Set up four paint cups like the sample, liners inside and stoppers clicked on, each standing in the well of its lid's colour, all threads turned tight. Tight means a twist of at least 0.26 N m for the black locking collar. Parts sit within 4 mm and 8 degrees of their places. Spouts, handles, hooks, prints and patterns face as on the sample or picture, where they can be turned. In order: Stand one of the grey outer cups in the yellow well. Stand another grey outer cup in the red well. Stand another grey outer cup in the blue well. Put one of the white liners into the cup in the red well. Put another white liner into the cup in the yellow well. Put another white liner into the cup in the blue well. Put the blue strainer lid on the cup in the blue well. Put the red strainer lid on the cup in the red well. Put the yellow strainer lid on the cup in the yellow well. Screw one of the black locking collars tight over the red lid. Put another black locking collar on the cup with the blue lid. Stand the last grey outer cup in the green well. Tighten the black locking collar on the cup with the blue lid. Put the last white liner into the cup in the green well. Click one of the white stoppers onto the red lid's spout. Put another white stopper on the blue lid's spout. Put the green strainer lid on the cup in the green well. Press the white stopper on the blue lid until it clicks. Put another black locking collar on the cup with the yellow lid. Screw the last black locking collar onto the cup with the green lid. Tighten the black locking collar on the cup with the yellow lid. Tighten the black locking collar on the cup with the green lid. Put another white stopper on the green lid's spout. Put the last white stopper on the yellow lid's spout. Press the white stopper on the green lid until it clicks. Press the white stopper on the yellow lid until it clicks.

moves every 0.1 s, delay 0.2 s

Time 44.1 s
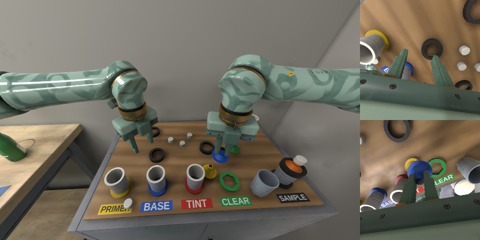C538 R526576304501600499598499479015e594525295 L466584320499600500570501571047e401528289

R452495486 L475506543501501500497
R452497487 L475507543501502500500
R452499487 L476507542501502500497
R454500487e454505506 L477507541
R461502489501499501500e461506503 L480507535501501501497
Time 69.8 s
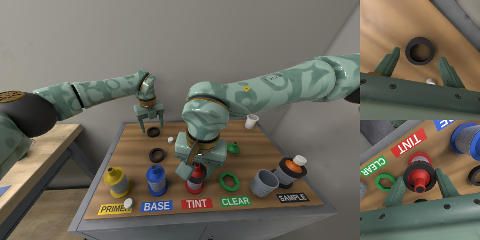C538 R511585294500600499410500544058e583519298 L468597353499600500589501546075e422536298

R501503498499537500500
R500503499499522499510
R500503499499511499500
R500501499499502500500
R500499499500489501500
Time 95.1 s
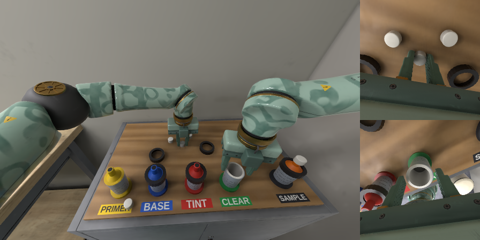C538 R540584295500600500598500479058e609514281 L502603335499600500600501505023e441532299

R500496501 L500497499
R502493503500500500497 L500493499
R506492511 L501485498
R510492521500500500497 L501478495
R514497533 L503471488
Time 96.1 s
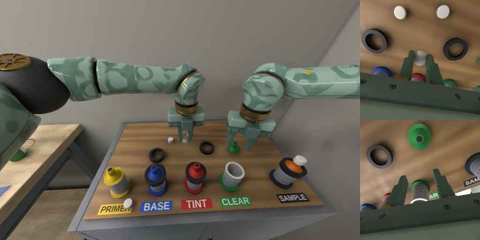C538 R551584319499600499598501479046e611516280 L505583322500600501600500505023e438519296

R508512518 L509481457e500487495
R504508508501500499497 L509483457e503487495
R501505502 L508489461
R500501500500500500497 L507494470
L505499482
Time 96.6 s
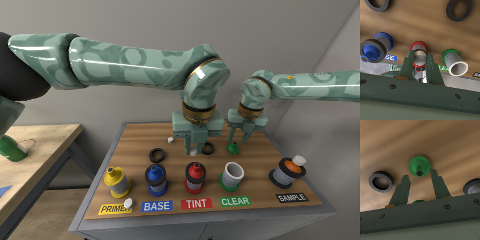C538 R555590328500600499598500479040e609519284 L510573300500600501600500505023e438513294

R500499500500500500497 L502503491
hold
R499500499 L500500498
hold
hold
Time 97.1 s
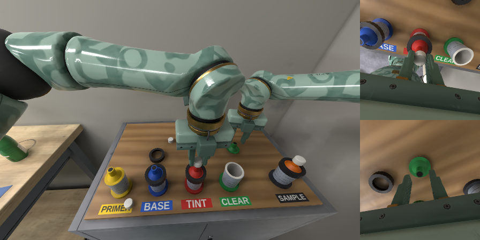C538 R555590328500600499598500479034e609519283 L511574294500600500600500505023e439513294

L500503500
L499506500
L499506500500500499500
L500505500
L500505499
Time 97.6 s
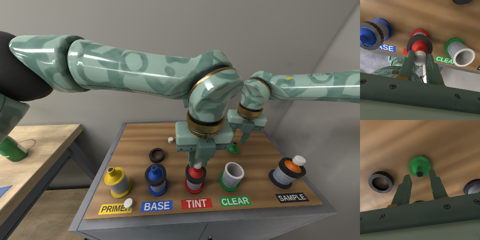C538 R555591328499600499598500479034e609519283 L511576294500600500600500505023e439514294

L500506499501500500513
L500504500
hold
hold
L500499499
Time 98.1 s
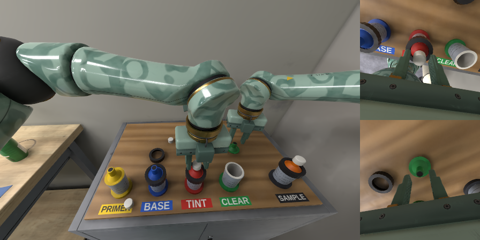C538 R555591328499600499598500479034e609519283 L511578294501600501600499505036e439515295

L500496499
L500492498
L500489499
L500489499
L500491499
L500495499500500500464
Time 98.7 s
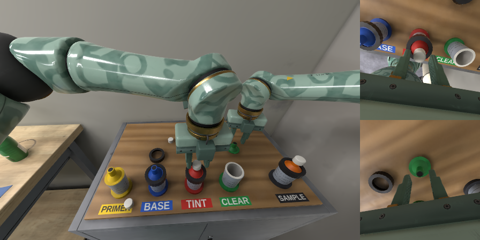C538 R555591328499600499598500479034e609519283 L511575294501600501600499505036e439513294

hold
hold
L500502500
L500504500
L500506499
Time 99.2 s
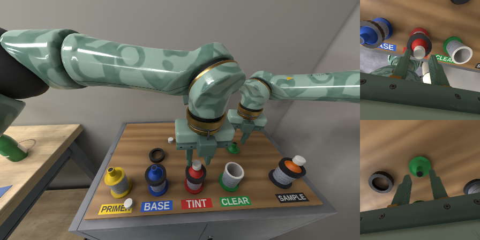C538 R555591328499600499598500479034e609519283 L511573294501600501600499505033e439512294

L500507499
L500508499
L499511500
L499512500
hold
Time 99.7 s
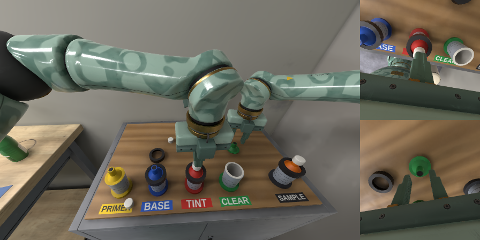C538 R555591328500600499598500479034e609519284 L511575294501600501600499505000e439513294

L499508500
L499503500
L499499500
L499496502500500500538
L496493509500499500500
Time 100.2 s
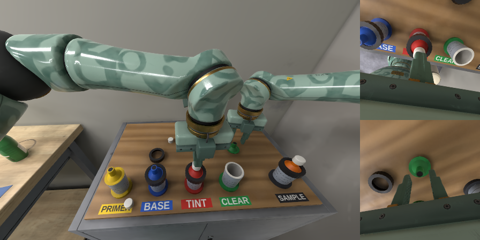C538 R555591328499600499598500479034e609519283 L511575294501600501600499505000e439513294

L491492517
L486499528500498500500
L482509537500498500500
L480515542500498500500
L480519543500498501500
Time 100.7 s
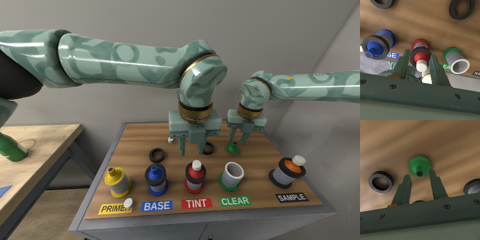C538 R555590328499600499598500479034e609519283 L505574306501600500600499507038e434513294

L480522542500498501500
L480523541501498500500
L481525540501498500500
L482526538501498500500
L486525531501498500500
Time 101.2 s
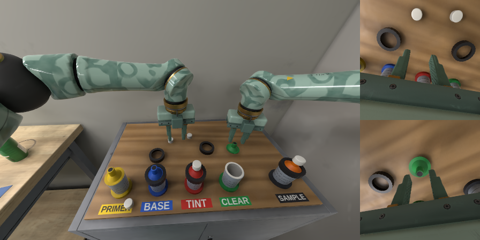C538 R555590328500600499598500479034e609519283 L494587330500600500599500511038e431522297

L490522522
L494516512501499500500
L498510505
L500505501
hold
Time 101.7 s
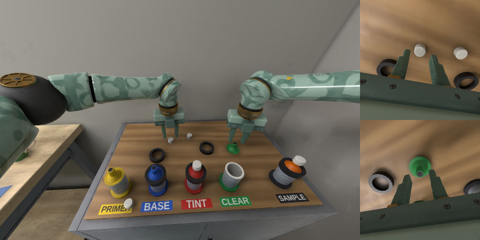C538 R555590328500600499598500479034e609519283 L489597340500600500599500514038e432529298

hold
hold
R500502499 L500501499
R500506500 L500505499
R500511500 L500510499
R499515500501501500500 L500513500
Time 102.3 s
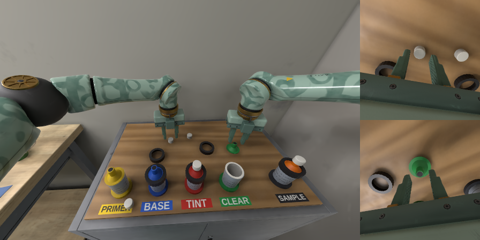C538 R555592328500600499598500479034e609520284 L489599340500600501599500513038e432530299

R500513499 L500512500
R500509499 L500508499
hold
hold
R500500500500500500465 L499500500500500500462
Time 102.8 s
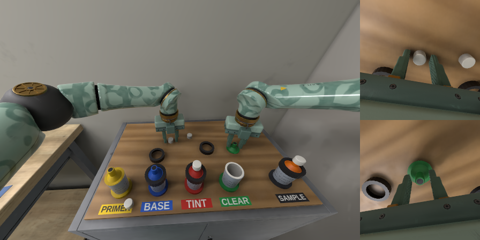C538 R554598328500600500598500478034e609523285 L489604340500600501599500513038e432533299

hold
hold
hold
R500499499 L500499499
R500496499 L500496499
R500491499 L500491499
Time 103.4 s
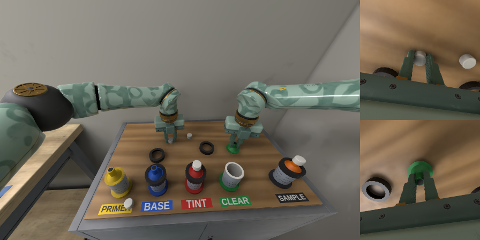C538 R555598328500600500598500478015e609523285 L489604340500600500599500514023e432533299

R499483497500499500500 L500483496
R498476494500497500500 L499476492
R494469486500496500500 L497468483
R490465477500494500500 L496464472
R486468467499493500500 L495465463e479480491
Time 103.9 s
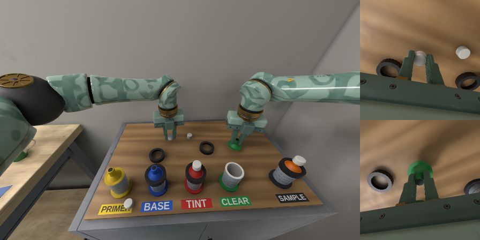C538 R553587325499600500598501482015e610518282 L488594336500600501599500514023e429526297

R482475459499492500500 L494470457
R480483456499492500500 L493475454
R481488456499492500500 L493479452
R483494461499492500500 L493482451
R486499469499493500500 L493484452
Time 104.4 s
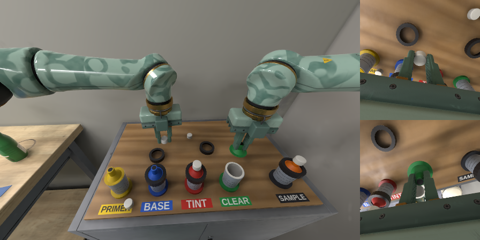C538 R544575304500600500600500497015e611511277 L485578314500600501599500514023e417516292

R491503480499495500500 L493489457
R496505490500497501500 L495494465
R498504496 L497499478
R500501499 L499502488
L499502495
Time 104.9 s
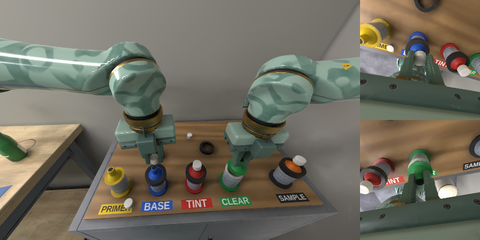C538 R540576295499600500600501505015e610511278 L482573294500600501599500514023e410512288

hold
hold
hold
R499503500 L500504500
R499506500 L500507500
R499506499 L500506499
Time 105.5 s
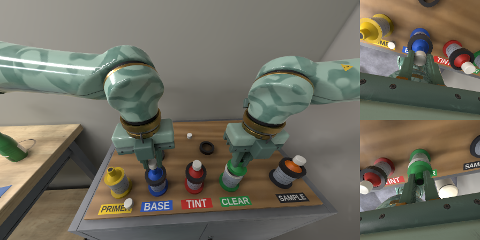C538 R540576295499600500600501505015e610511278 L482574292500600500599500514023e410513288

R500505499 L500505499
R500505499 L500506499
R501507500 L500506500500500500513
R501509500e499501501 L500504500
R501511499
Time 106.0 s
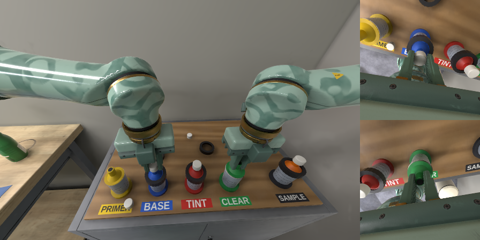C538 R540579295499600500600501505015e609512279 L482578292500600500599500514026e410515289

R500510499
hold
R501505499 L500495501
R501501499499500500518 L500491501
R501500499 L501488500
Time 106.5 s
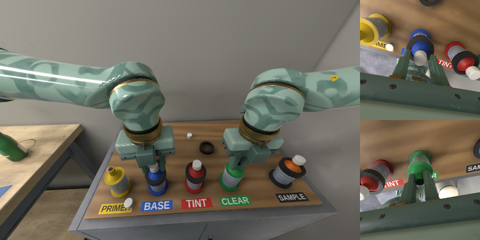C538 R540580295499600500600501505015e609512280 L482578292500600500599500514036e410515289

R500499499 L501488499
L500491499
L499495499500500500464
R500496500
R500492500 L500501500
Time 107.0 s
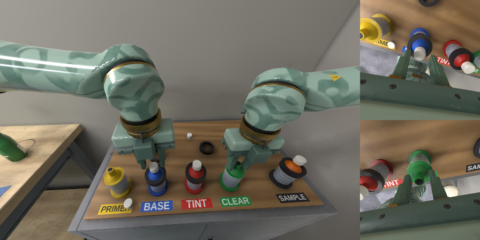C538 R540580294500600499600501505033e609512279 L482573292500600500599500514036e410512288

R499486502 L500502500
R498483505500500500540 L500503499
R496486511 L500506499
R493492519 L500508500
R490504527 L500509500
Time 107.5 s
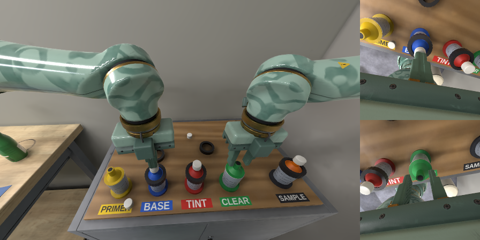C538 R539574296499600499600501505051e608509278 L482574292500600500599500514000e410513288

R488516533 L500512500
R487525536 L500512500
R487529537
R488531536 L499508500
R489531534 L499504500
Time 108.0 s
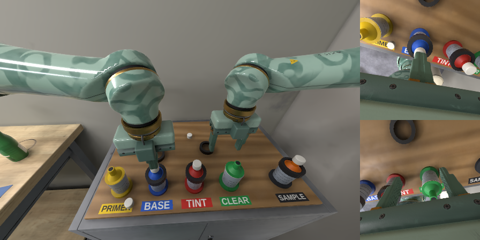C538 R533580313500600498600501505073e598513289 L482575293500600501599500514000e410513289

R490527528 L500500500
R492521521 L500497501500499500540
R496514512 L498494508500496500540
R498509505 L497493517500492500540
R499504502501500500500 L495498529500489500537
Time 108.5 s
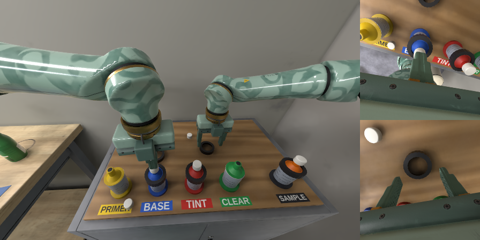C538 R528594328499600498600501505073e590521296 L482573293500600500599500515022e410512287

L493506539500488500500
L492515542501487500500
L492523539501488500500
L494533531501490500500
L496539522501492500500
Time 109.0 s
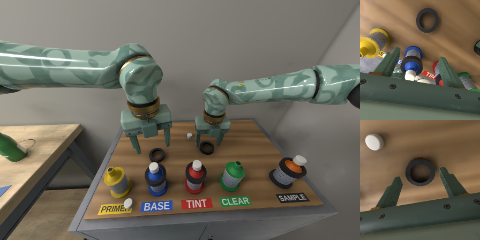C538 R528596329499600499600501505073e589521297 L478577312500600500593500536074e411517290

L498537512501495500500
L499531505501497500500
L500520502
L500511500500499500500
L500505499
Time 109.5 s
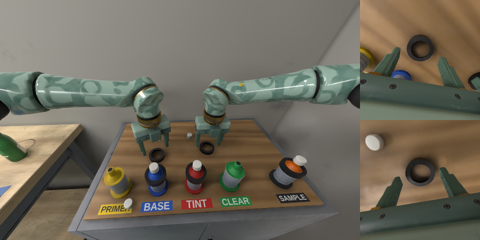C538 R528596329499600499600501505073e589521297 L477595320500600500589500546074e412527293

hold
hold
hold
R500502499 L500502500
R500505500 L500505500
R500509500 L500509499
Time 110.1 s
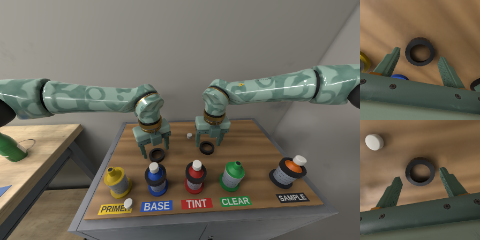C538 R528596329499600499600501505073e589522297 L477598320500600500588500547074e412528293

R500512500 L500512499
R500511499 L500511499
R500507499 L500508500
R500503499
hold
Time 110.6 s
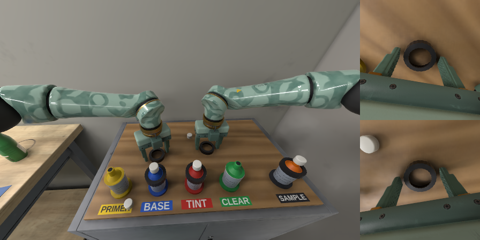C538 R528602329500600499600501505073e589525298 L477603320500600500588500547074e412531294

hold
R500499500500500500460 L500500499500500500460
R500499500500500500460 L500500499500500500460
R500500499500500500460 L500499499500500500460
R500500499500500500490 L500500499500500500490
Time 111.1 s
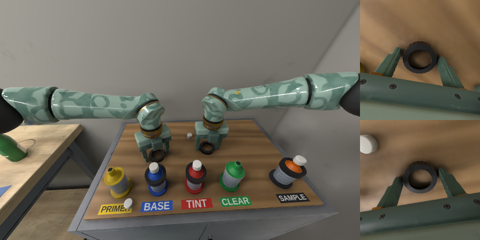C538 R528602329499600499600501505058e589525298 L477604320500600500588500547059e412531294

R500499499500500500490 L500499500500500500490
R500496500500500500490 L500496500500500500490
R500490500 L500492499
R501480498500499500500 L499485498500499500500
R502471494500497500500 L498476497500496500500
R504462486500496500500e508474487 L495467492500493500500
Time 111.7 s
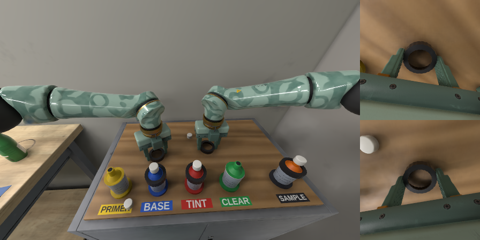C538 R528599329499600499600501505058e590522297 L477601320500600500588500547059e411529294

R508457476500495499500e513471482 L490462486500490500500
R512460467500493499500 L484462479500488500500
R514466460499492500500 L480466473500486500500
R515472456499492500500 L476471469500485500500
R516478455499493499500 L474475466499485500500
